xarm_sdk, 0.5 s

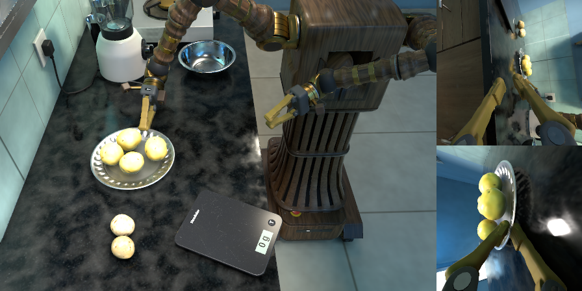R 331 -639 20, 90 -17 -40, -39 8 -92, 2. L 348 -270 55, 48 -83 -29, 14 -25 96, 16. Camera 1179 -449 825, -69 2 -72, 3 100 0
right.set_servo_cartesian([331.5, -638.9, 20.1, -113.7, 0.6, -100.6])
right.set_gripper_position(16)
left.set_servo_cartesian([347.6, -269.5, 55.2, 106.8, -0.1, 30.1])
left.set_gripper_position(134)

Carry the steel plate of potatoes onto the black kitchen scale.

right.set_servo_cartesian([321.0, -601.5, 20.3, -113.9, -0.4, -77.0])
right.set_gripper_position(0)
left.set_servo_cartesian([347.5, -269.3, 55.3, 106.8, -0.1, 30.1])
